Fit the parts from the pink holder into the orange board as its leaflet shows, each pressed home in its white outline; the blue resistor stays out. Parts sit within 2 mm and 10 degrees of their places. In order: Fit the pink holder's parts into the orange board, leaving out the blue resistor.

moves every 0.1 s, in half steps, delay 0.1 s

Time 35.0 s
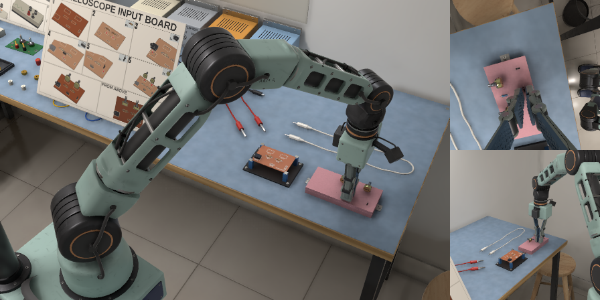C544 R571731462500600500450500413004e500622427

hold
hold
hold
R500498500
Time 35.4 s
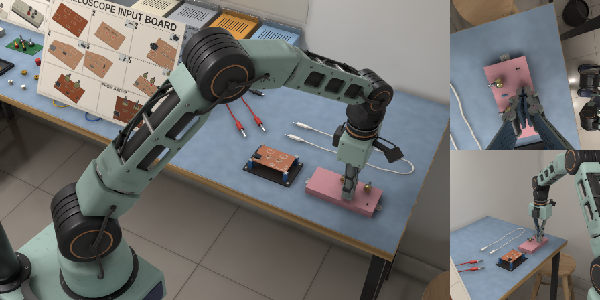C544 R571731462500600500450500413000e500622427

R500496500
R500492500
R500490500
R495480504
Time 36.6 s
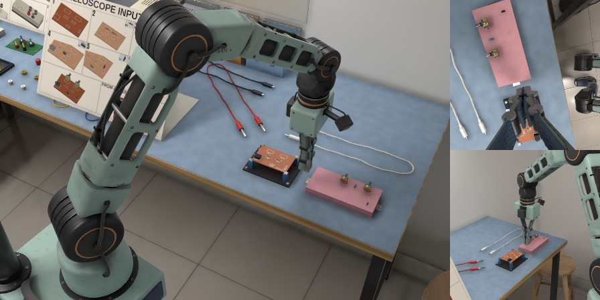C544 R544722476501600500450500413000e484611428

R420506545
R440512535
R463518522
R484516509
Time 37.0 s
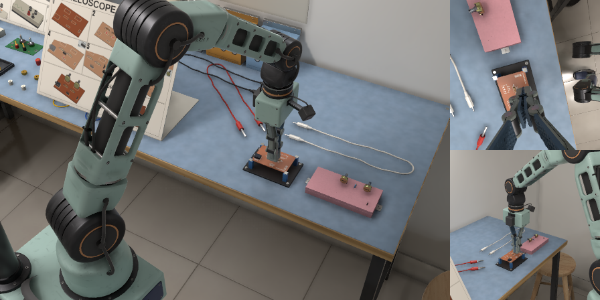C544 R528724484500600499450500413000e476608430

R495512504
R498510501
hold
hold
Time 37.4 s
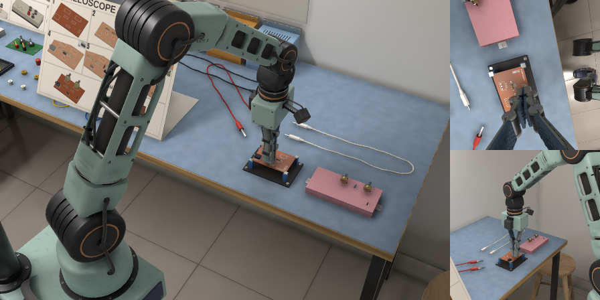C544 R527726485500600500450500413000e477609431

hold
R501502502
R502504501
R502506501
R500508500
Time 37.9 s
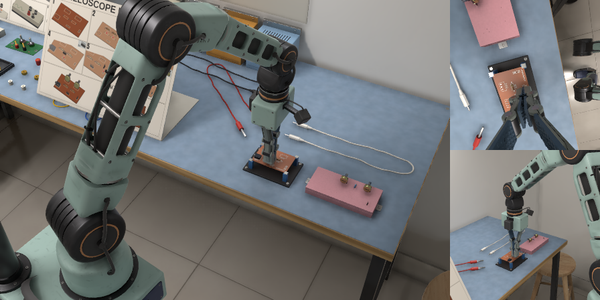C544 R528727485500600500450500413000e477609432

R500506500
R500504500
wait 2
R500506500
R500508500
R500510500
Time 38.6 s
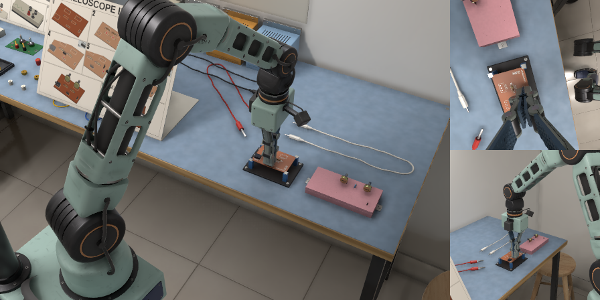C544 R528728485500600500450500413000e478609432

R500512500
R500512500
hold
R500506500
R500502500
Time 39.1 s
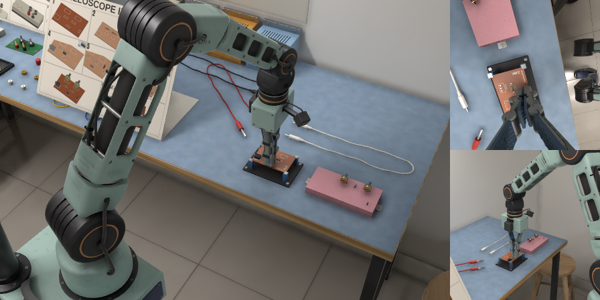C544 R527728485500600500450500413000e478609432

R500498500
R500496500
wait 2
R500498500
R500500500500500500510
R500500500500500500503
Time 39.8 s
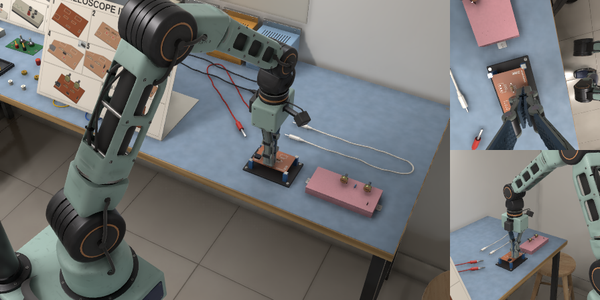C544 R528728485500600500450500413000e478609432

hold
R500496500
R500490500
R500484500
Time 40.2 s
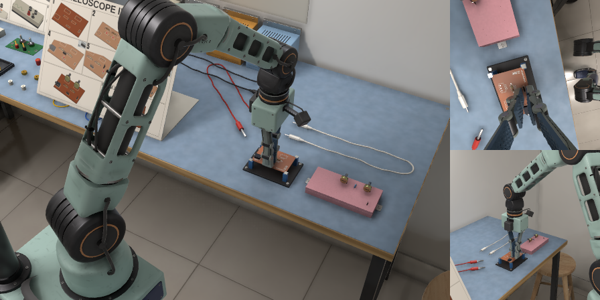C544 R528728485500600500450500413008e478609432

R502480499500502500500
R507480496500516500500
R516480491500530500500
R531484484500536500500
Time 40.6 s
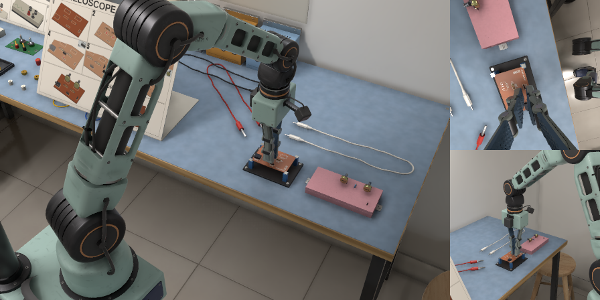C544 R528724485500600500446500416008e476608431

R545490476500538500500
R556496471500538500500
R561498467500536500500
R563500466500536500500
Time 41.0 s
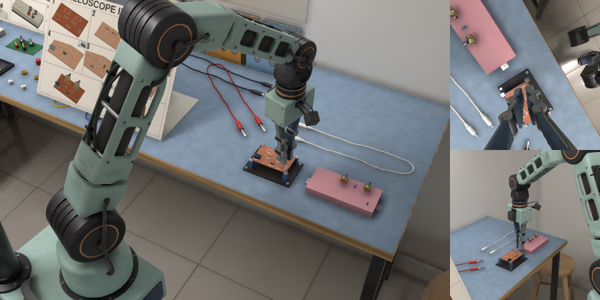C544 R537721480500600500425500434008e478609431

R563500466500538500500
R561502467500538500500
R561500467499536498500
R563500466499536498500
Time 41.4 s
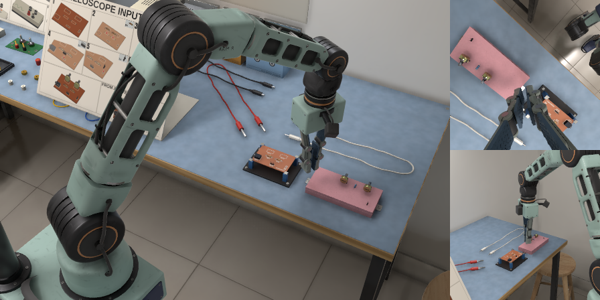C544 R551721473499600500409499458008e485613431

R562500469502536499500
R564500468501538498500
R561500467499538498500
R559502468500536500500
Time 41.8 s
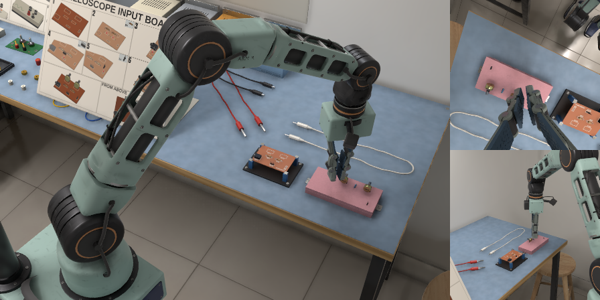C544 R567721465500600500401500489008e494619432

R559504468500536500500
R552506472499538498500
R540508480499536498500
R529510485499536498500
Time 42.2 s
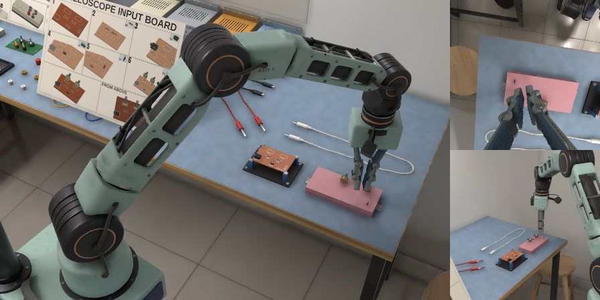C544 R578722460499600500401499514008e499624432

R516514491500536500500
R508512498502538499500
R504510499501534498500
R501504498499520498500
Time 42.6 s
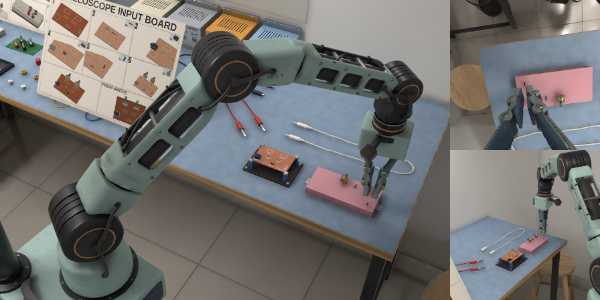C544 R582725458499600500409499541008e503627433

hold
hold
R499514502500500500500
R499526502500502500500
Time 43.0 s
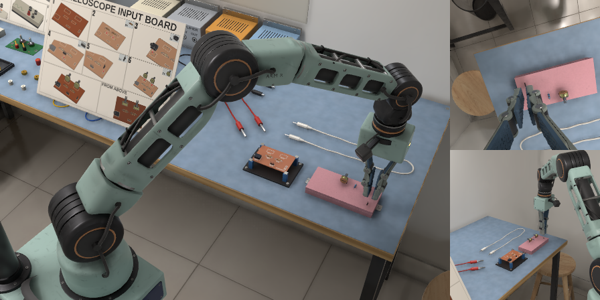C544 R582725457500600500413500549008e502627434

R499526502
R498518501
R500514500
R500510500500502500500
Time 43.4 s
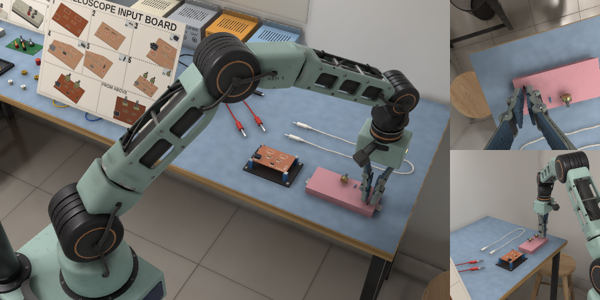C544 R582730458500600500413500550008e503629435

hold
hold
hold
R500500500500500500492
hold
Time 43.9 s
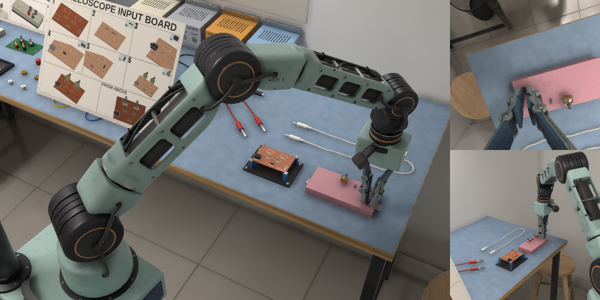C544 R582731458500600500414500551008e503629435

hold
hold
hold
hold
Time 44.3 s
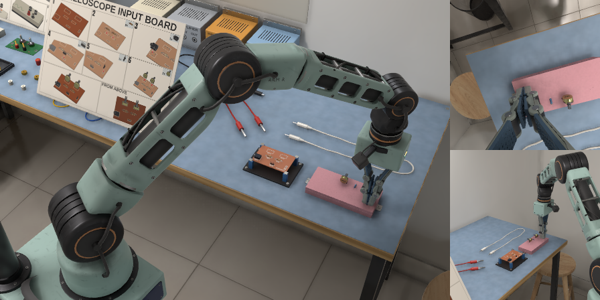C544 R582731458500600500414500551000e503629435

R500498500
R500494500e496498507
R500486500
R500482500
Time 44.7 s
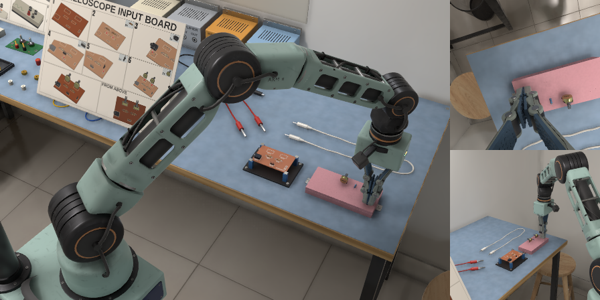C544 R582731458500600500414500551000e503629435

R500476500
R500470500
R491470505
R476472516
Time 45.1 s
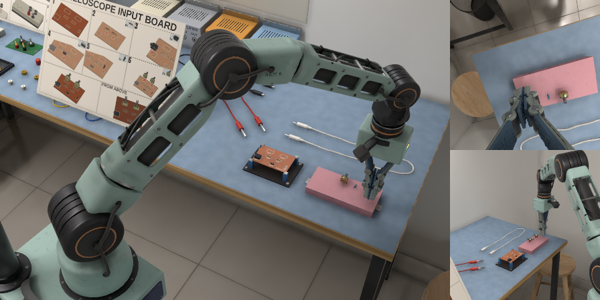C544 R582725458500600500414500551000e502627435

R453480531
R430488544
R416496553
R410498556501498502500
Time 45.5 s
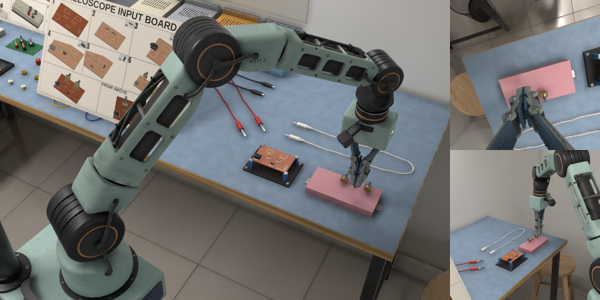C544 R572721464500600500414500551000e494621436

R409498557501498502500
R409500557
R414504553
R423510548
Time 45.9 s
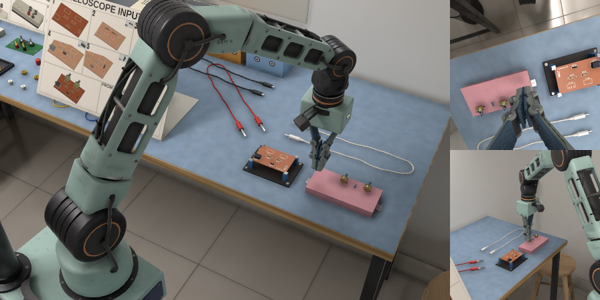C544 R549721477501600500413500550000e479612438

R442516536
R467520522
R486520510
R496516501500498500500
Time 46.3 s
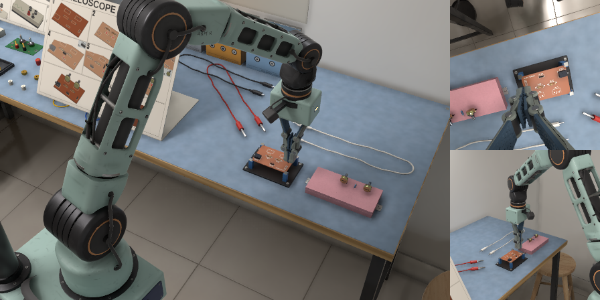C544 R539724484500600500413500550000e476611440

R500508500
R500502500
hold
hold
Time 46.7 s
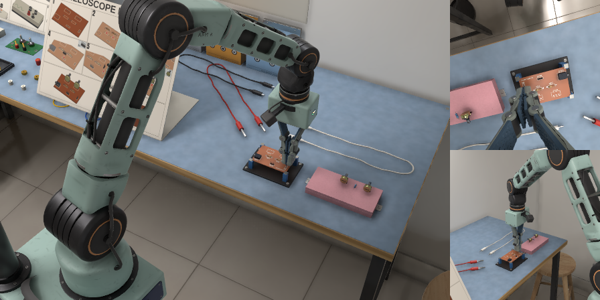C544 R538726484500600500413500549000e476612440

R500502500
R498506501
R498508501
R500508500
R500506500
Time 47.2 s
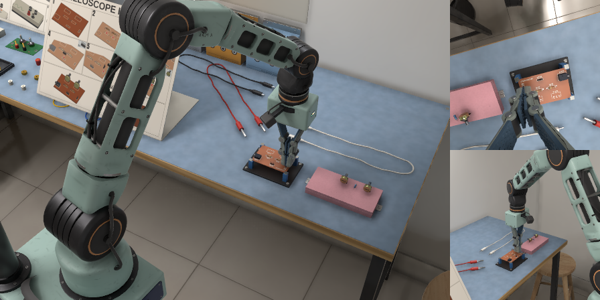C544 R538727484500600500413500549000e476612441

R500504500
R500502500
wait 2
R500506500
R500508500
R500510500
R500512500
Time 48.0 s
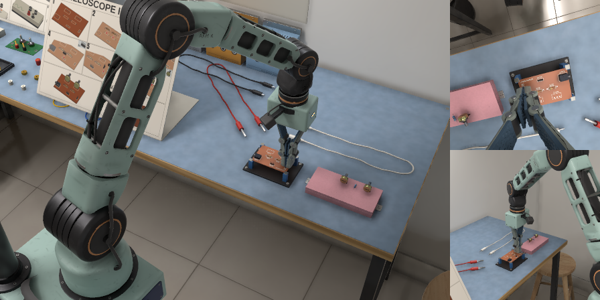C544 R538728484500600500413500549000e477612441

R500512500
hold
R500506500
R500502500
R500498500
R500496500
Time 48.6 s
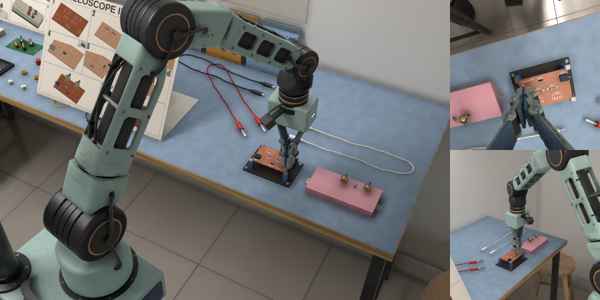C544 R538728484500600500413500549000e477613441

hold
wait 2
R500498500500500500510
R500500500500500500503
R500500500
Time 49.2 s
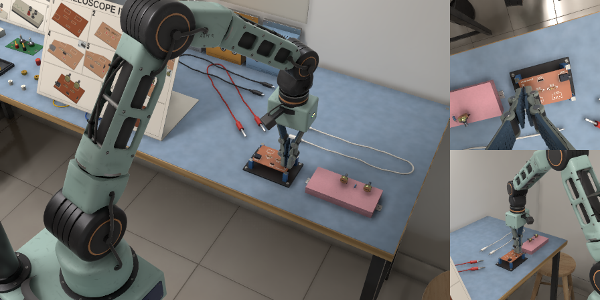C544 R538728484500600500413500549008e477612441

R500496500
R500490500
R500484500
R502480499
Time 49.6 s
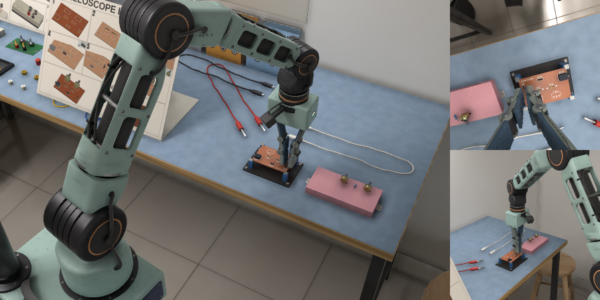C544 R538727484500600500413500549008e476612440

R517476493
R538478487500500500515
R566486476
R587494470
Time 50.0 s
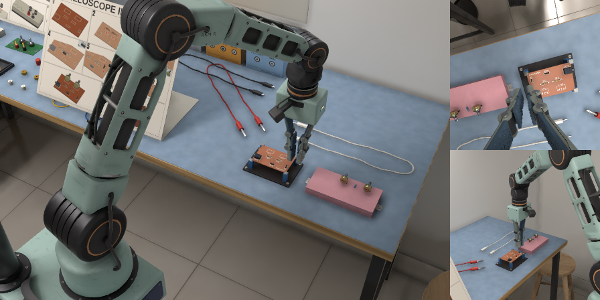C544 R546721481500600500413500549019e479613439

R596500465
R594504465
R577510472
R556514479
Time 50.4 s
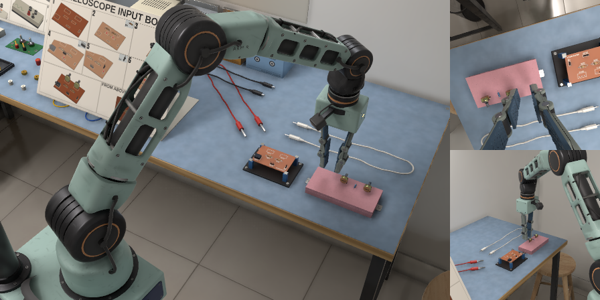C544 R564722475500600500413500549023e489619440

R530516489
R513516496
hold
R500504500500502500500
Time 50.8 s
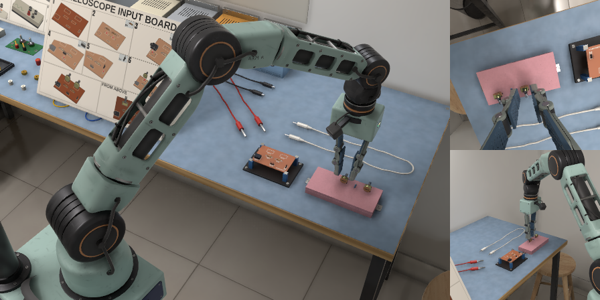C544 R570725473500600500413500549023e495624440

R500500500
hold
R500502500
R498508499
R498516499
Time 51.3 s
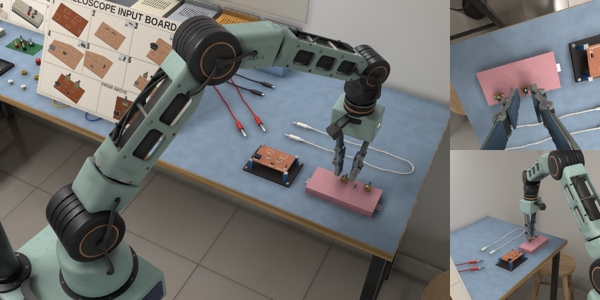C544 R570725473500600500413500550023e495624440

R498516499
R499514498
R500510500
hold
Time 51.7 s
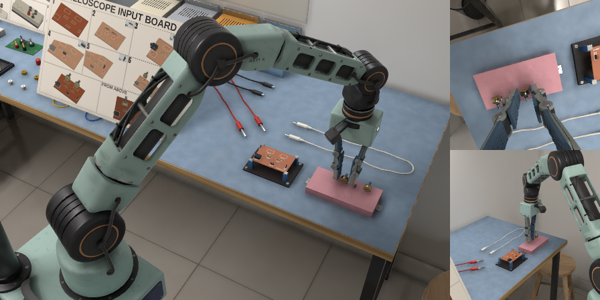C544 R570729473500600500413500550023e496625440

hold
R500500500
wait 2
R500500500500500500477
hold
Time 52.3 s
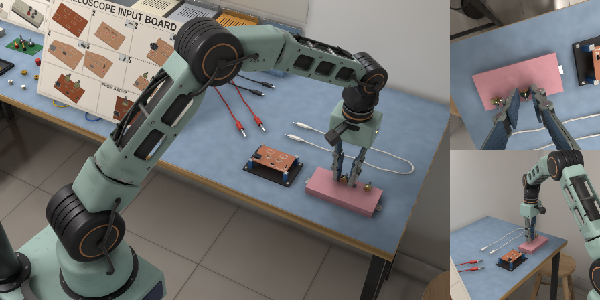C544 R570729473500600500413500550023e496625440

hold
hold
hold
hold
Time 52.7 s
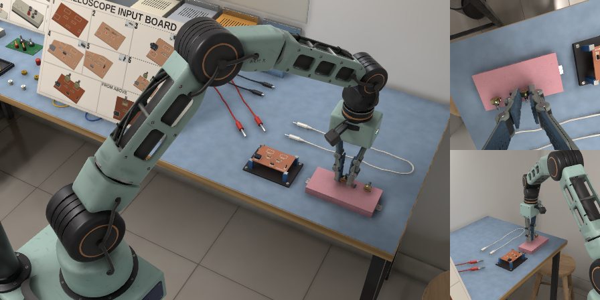C544 R570729473500600500413500550016e496625440

R500498500
R500494500
R500488500
R500482500
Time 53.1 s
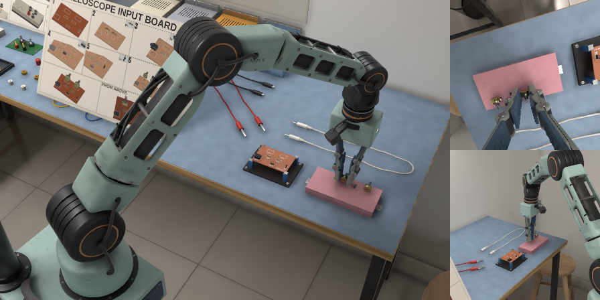C544 R570728473500600500413500550016e496625440

R495474504
R486464508
R465462521
R438472536
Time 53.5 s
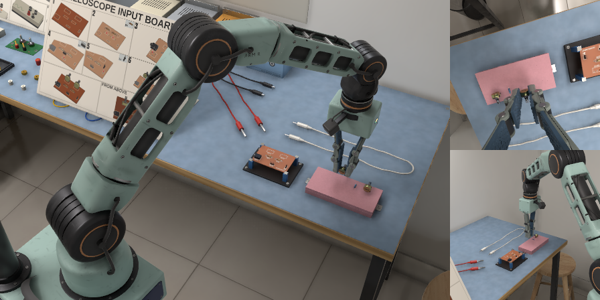C544 R566721475500600500413500550016e492621439

R419484550
R410492554
R410498554
R410500554e450480513
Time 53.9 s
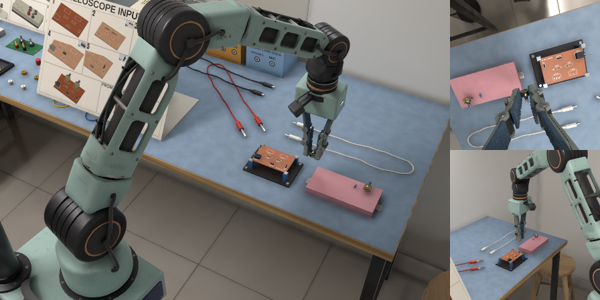C544 R550719484500600500413500550016e483615440

R415504551
R425510543
R445516531
R467518521
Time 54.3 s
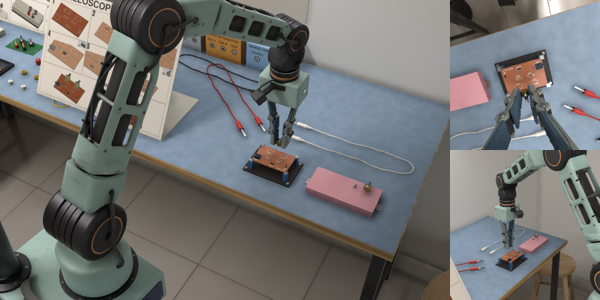C544 R532720494500600500413500550016e473612443

R486518510
R495516504
R500510500
hold
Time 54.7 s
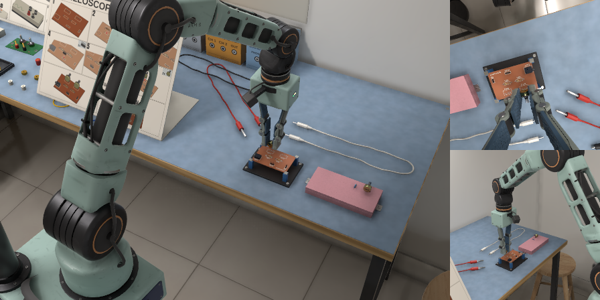C544 R529724496500600500413500550016e472612444

hold
hold
R499502498
R498504499
R500508500
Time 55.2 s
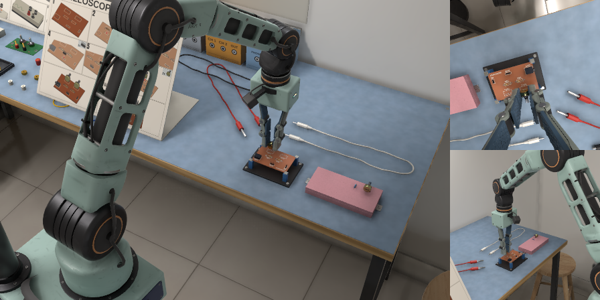C544 R529724496500600500413500550016e472612444

R500508500500498500500
R500508500
hold
R500502500
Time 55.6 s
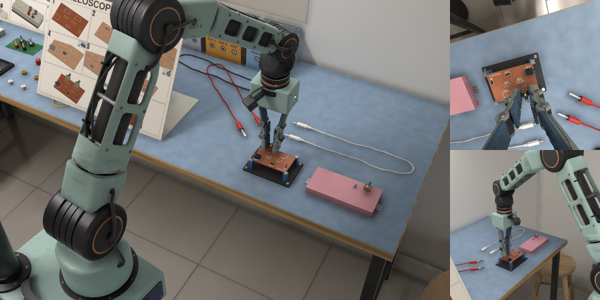C544 R529726496500600500413500549016e472613445

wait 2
R500504500
R500508500
R500510500
R500512500
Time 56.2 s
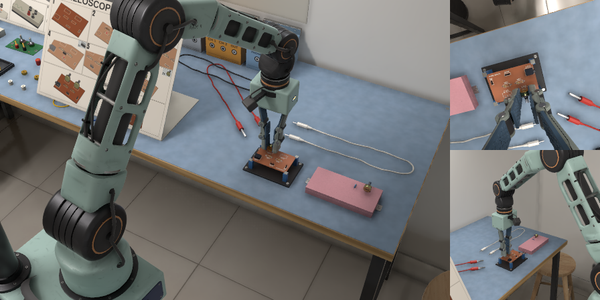C544 R529726496500600500413500549016e472613445

hold
hold
R500506500
R500502500
R500500500
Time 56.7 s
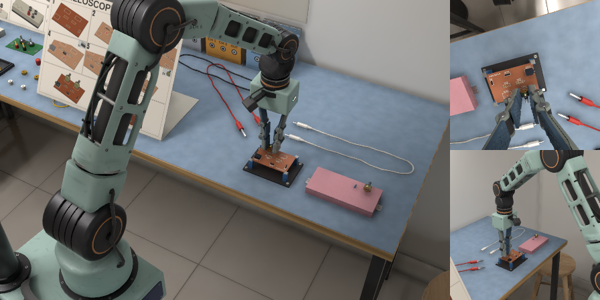C544 R529726496500600500413500549016e473613445

R500498500
R500496500
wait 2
R500498500
R500498500500500500510
R500498500500500500507
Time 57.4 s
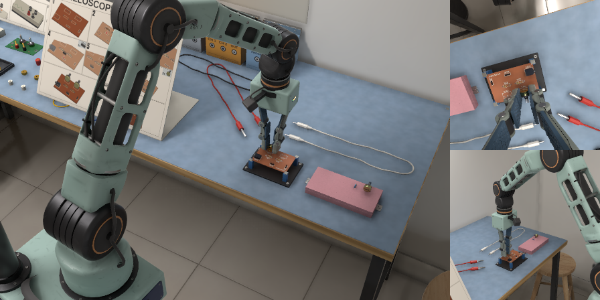C544 R529726496500600500413500549016e472613445

R500500500
hold
R500500500
R500494500
R500488500
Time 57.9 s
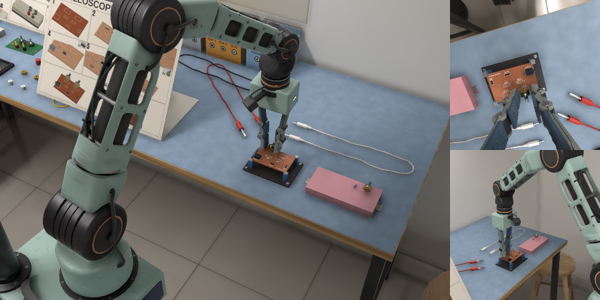C544 R529726496500600500413500549023e472613445

R500480500
R502474499
R514472492
R530478481
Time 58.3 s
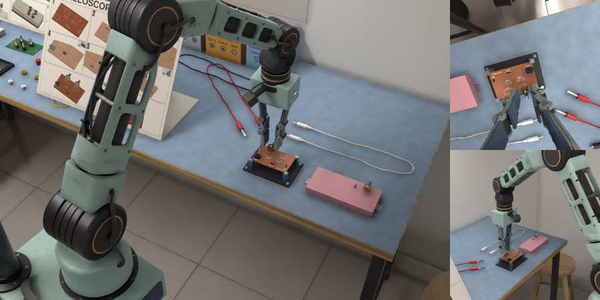C544 R529722496500600500413500549023e471611443

R555486467
R575492457
R583498450
R585500449
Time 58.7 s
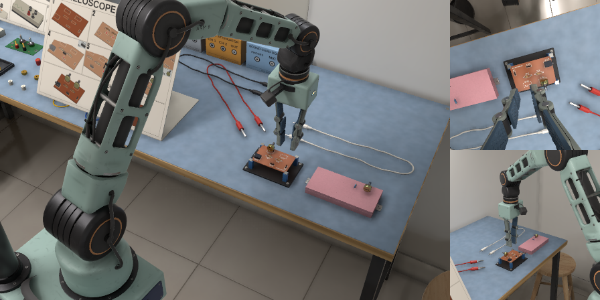C544 R540718489500600500413500549023e476613441

R585500449
R584500452
R586500451
R587502449
